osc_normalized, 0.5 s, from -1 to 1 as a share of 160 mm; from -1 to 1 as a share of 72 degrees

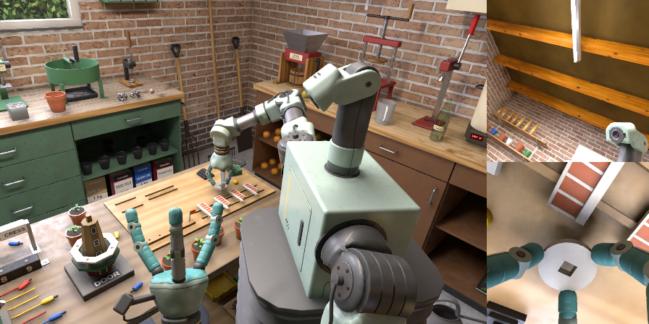R 212 -650 45, 0 -1 -100, 82 57 0, 47, tips 0 -32 146, 27 15 146, -27 15 145. L 340 115 475, 5 -56 82, -6 82 57, 142, tips 0 82 147, 71 -41 147, -71 -41 147. Base. Camera 304 562 813, -13 -87 -48, -99 12 5

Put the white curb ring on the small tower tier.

[0.460, 0.493, 0.473, 0.000, 0.000, 0.000, 0.55, 0.000, 0.000, 0.000, 0.000, 0.000, 0.000, 0.000, 0.000, 0.000, 0.000, 0.002, 0.000, 0.000, 0.000, 0.000, -1.00, 0.000, 0.000, 0.000, 0.000, 0.000, 0.000, 0.000, 0.000, 0.000, 0.000, 0.000, 0.000]
